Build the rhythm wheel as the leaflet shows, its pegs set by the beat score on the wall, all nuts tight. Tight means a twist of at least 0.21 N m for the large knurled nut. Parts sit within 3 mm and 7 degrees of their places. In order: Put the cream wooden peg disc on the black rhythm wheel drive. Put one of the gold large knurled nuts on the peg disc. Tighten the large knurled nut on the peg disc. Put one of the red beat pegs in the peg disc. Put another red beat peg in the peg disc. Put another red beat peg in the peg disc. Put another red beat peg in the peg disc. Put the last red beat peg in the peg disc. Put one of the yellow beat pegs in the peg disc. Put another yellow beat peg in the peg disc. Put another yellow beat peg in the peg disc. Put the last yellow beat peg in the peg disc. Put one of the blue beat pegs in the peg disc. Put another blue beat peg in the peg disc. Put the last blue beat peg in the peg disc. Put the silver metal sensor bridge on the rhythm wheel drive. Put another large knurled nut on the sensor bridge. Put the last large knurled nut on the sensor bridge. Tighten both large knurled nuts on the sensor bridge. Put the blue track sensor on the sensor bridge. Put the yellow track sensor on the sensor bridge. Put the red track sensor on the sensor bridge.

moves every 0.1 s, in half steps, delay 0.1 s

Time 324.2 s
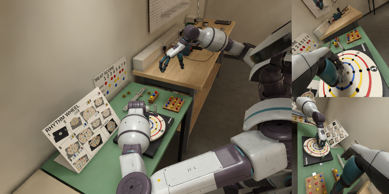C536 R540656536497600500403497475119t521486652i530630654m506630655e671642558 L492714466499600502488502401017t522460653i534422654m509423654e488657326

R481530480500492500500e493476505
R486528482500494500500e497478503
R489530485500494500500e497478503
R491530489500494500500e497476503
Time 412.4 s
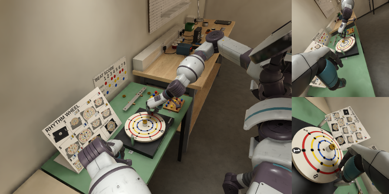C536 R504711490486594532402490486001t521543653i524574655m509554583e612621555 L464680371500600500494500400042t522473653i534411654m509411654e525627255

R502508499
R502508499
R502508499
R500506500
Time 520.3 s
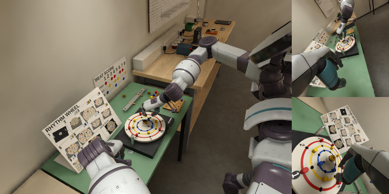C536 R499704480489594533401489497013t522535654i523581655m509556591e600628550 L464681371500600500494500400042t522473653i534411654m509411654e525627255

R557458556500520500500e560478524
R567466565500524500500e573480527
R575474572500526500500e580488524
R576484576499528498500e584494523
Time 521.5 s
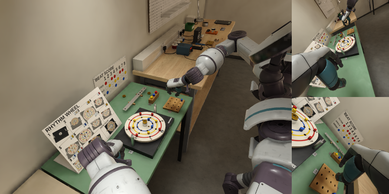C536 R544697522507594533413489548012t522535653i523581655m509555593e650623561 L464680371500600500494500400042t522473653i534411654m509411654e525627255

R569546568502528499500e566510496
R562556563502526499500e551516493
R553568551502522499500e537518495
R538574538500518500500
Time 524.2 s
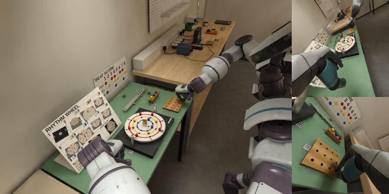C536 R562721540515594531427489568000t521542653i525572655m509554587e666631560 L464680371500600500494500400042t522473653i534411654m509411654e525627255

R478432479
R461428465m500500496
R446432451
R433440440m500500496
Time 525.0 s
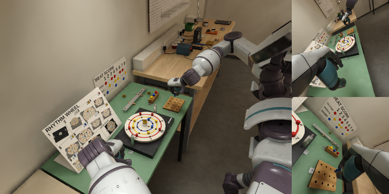C536 R543697523515594531427489568001t521542653i525572655m509555579e641624561 L464680371500600500494500400042t522473653i534411654m509411654e525627255

R417480425e371496473
R419486424502500499500e372496466
R417488425e376498460
R417494423e383504455
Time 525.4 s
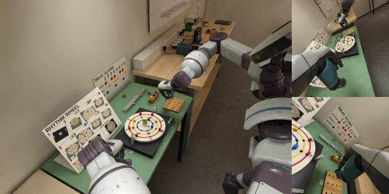C536 R527693507515594531427489568001t521542653i525572655m509555579e614623556 L464680371500600500494500400042t522473653i534411654m509411654e525627255

R417496423e390504452
R417500423e390500443
R417506425e392476436
R417510425e400476434
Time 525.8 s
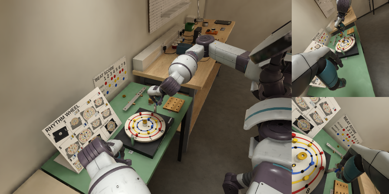C536 R510692492516594531428490568001t521542653i525572655m509555579e590624545 L464680371500600500494500400042t522473653i534411654m509411654e525627255

R417516425e404474428
R420524426e408480422
R422528429e421494427
R434538437e435518434
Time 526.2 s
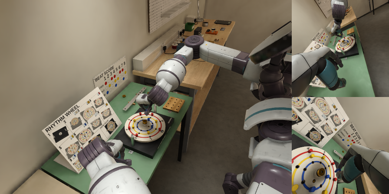C536 R493695476516593532428489568001t521542653i525572655m509555579e570618530 L464680371500600500494500400042t522473653i534411654m509411654e525627255

R445546448t502509498m500501500e448530444
R462548466
R476544480
R492534491
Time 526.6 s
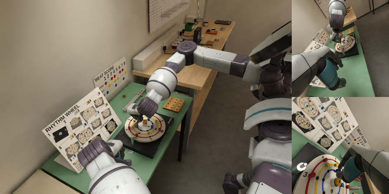C536 R481704465516593532428490568001t522542653i525572655m509556579e558623518 L464681371500600500494500400042t522473653i534411654m509411654e525627255

R499522498
R501510502
hold
hold
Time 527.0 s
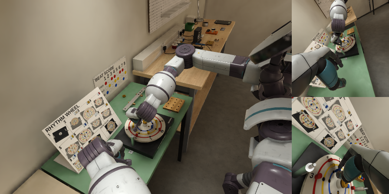C536 R479709464516594531427489568001t522542653i525572655m509556579e557627516 L464680371500600500494500400042t522473653i534411654m509411654e525627255

hold
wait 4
R499500498
R499502498
hold
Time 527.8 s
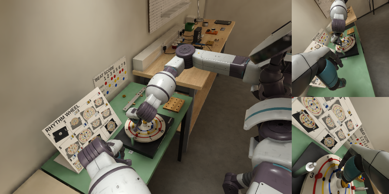C536 R479709464516594531427489568001t522542653i525572655m509556579e557627516 L464680371500600500494500400042t522473653i534411654m509411654e525627255

R500504500
R500504500
R500506500
R500506500
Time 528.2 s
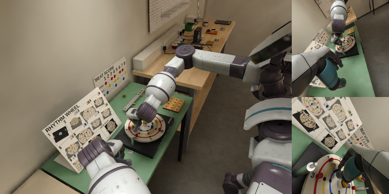C536 R479710464516594531427489568001t522542653i525572655m509556579e557627516 L464680371500600500494500400042t522473653i534411654m509411654e525627255

R499508498
R499508498
R500510500
R500508500
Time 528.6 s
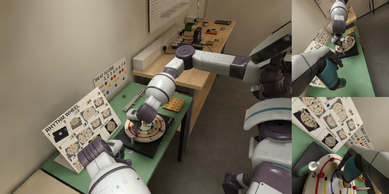C536 R479711464516594531427489568001t522542653i525572655m509556579e557628516 L464680371500600500494500400042t522473653i534411654m509411654e525627255

R500506500
R500504500
hold
hold
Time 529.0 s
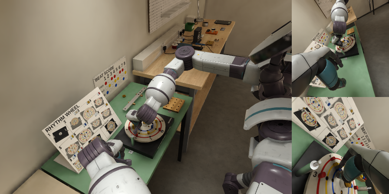C536 R479713464516594531427489568001t522542653i525572655m509556579e557629516 L464680371500600500494500400042t522473653i534411654m509411654e525627255

hold
Rt501504499i500495499
Rt500501500i500499500
Rt500499500i500501500
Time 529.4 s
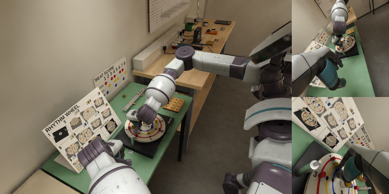C536 R479713464516594531427489568001t522542653i525572655m509556579e557629516 L464680371500600500494500400042t522473653i534411654m509411654e525627255

Rt500499500
Rt500499500i500501500
Rt500499500
Rt500495500i499505500m500500501
Rt500493500i499508499m500501504
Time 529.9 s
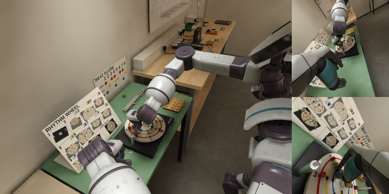C536 R479713464516594531427489568004t522540653i524574656m509556579e557629516 L464680371500600500494500400042t522473653i534411654m509411654e525627255

Rt500495500i499506499m500498508
Rt500499500m500498510
hold
Rm499501504
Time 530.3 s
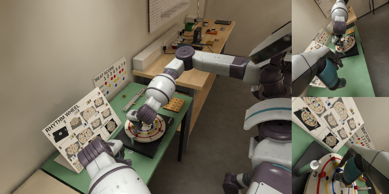C536 R479713464516594531427489568012t521535653i523581655m509554586e557629516 L464680371500600500494500400042t522473653i534411654m509411654e525627255

R500496500m499500503e500492500
R500488500e500486500
R499476498m500500502e501482502
R500468500e502480504
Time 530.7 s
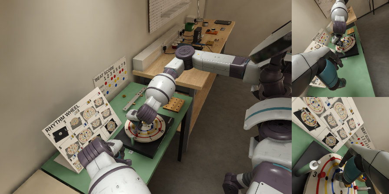C536 R479712464515594531427489568011t522536653i523581655m508554591e557628516 L464680371500600500494500400042t522473653i534411654m509411654e525627255

R500462500m500500501
R500462500
R500470500
hold
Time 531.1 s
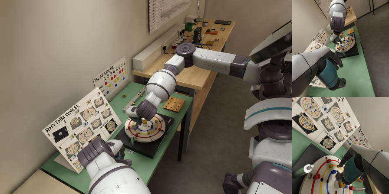C536 R479705464515594531427489568011t522536653i523581655m508554593e557624517 L464680371500600500494500400042t522473653i534411654m509411654e525627255

hold
hold
hold
Rt500499500i500502501m500500501
Rt499488502i500514503m499501514
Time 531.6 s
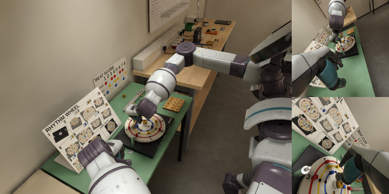C536 R479703464516594531427489568011t522536653i523581655m508554593e557623517 L464680371500600500494500400042t522473653i534411654m509411654e525627255

Rt499471502i502530502m499513538
Rt500460500i507539499m499548556
Rt501462497i505530497m501572546
Ri508520497m502563523
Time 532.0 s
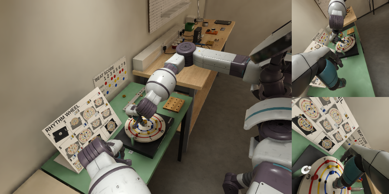C536 R479703464516594531427489568074t521504655i527615657m507580643e557623517 L464680371500600500494500400042t522473653i534411654m509411654e525627255

Ri505510498m502531503
Rm501511499
Rm500504500
hold
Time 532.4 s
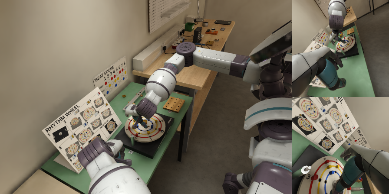C536 R479703464516594531427489568119t522487652i533630654m509628654e557623517 L464680371500600500494500400042t522473653i534411654m509411654e525627255

Rt500504501i500499500m500498500
R500496504t500508501i500496501m500494500
R500492511t500511501i500493501m500491500
R498490525t499511500i500491500m500490500
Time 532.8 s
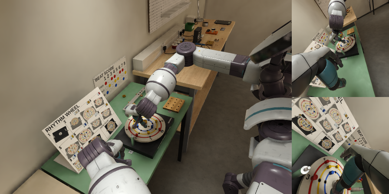C536 R479702464515594531427489568113t522493653i533627654m509626654e557623517 L464680371500600500494500400042t522473653i534411654m509411654e525627255

R498490540498498501500t499511500i500490500m500489500
R496490563494496502500t500511500i501490500m500489500e539484544
R497492580493494503500t500511500i501490500m500489500e552484556
R497494595491492504500t500511500i500489500m500489500e568490567
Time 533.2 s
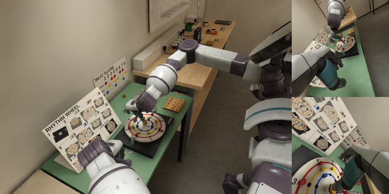C536 R479701474514594530426490567087t521506653i534614655m509613654e562621522 L464681371500600500494500400042t522473653i534411654m509411654e525627255

R495496605489492505500t500511500i500489500m500488500e578494571
R495500611487492506500t500510500i500489500m500488500e582498569
R494502613487490506500t500509500i500489500m500489500e585502566
R495504611487490506500t500508500i500489500m500494500e584506559
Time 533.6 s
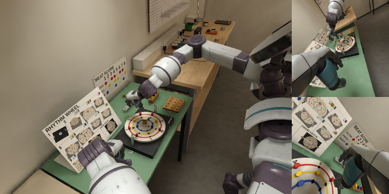C536 R478700495510597523423493563060t521519653i534600655m509598654e576619536 L464680371500600500494500400042t522473653i534411654m509411654e525627255

R495506611487490506500t500501500i500495500m500495500e581506552
R495510611485490506500t500502500i500495500m500496500e576508546
R494514612485490506500t500499500i500499500m500499500e571512539
R494518612487492506500t501509499i499494499m500496499e564514531
